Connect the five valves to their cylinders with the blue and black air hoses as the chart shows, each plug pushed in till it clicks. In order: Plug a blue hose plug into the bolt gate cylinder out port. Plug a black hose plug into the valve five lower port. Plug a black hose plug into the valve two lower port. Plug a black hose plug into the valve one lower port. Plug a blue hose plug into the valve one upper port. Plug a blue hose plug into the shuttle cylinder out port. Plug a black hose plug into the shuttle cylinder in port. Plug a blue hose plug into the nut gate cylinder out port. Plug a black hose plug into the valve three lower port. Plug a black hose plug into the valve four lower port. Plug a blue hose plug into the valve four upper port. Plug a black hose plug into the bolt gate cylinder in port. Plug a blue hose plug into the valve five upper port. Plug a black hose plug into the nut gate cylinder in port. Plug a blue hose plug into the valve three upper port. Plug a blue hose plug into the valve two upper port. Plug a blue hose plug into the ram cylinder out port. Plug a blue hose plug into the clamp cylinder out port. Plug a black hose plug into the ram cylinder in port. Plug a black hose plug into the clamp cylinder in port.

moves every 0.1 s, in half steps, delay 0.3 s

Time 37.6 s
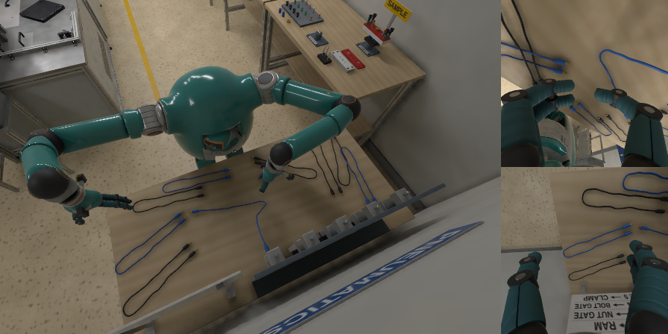C562 R393678302500600501592500540126t500425646i512574647m488574647e346652351 L526706344487599506462501407025t500522630i512479630m488479631e593646387

B444513501
B452511500
B463509500
B476505500
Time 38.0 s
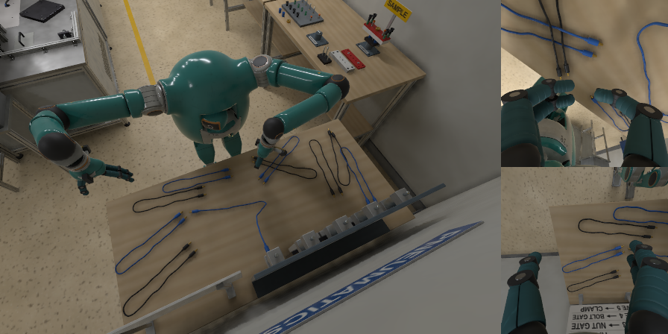C562 R388678328500600501592500540126t500425646i512574647m488574647e342652376 L521706370487599505462500407025t500522630i512479630m488479631e588646412

B489502500
hold
hold
hold
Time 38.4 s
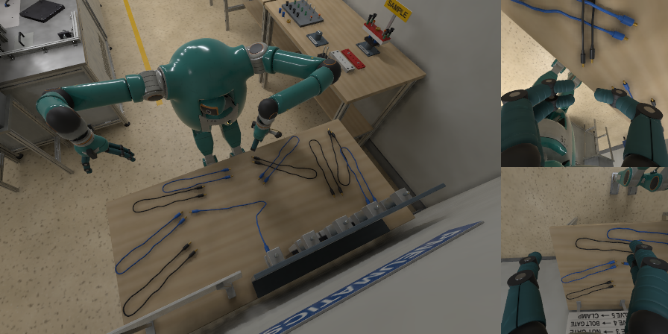C562 R385678346500600500592500540126t500425646i512574647m488574647e338652393 L518705388487599505462500407025t500522630i512479630m488479631e585646429

hold
hold
hold
hold
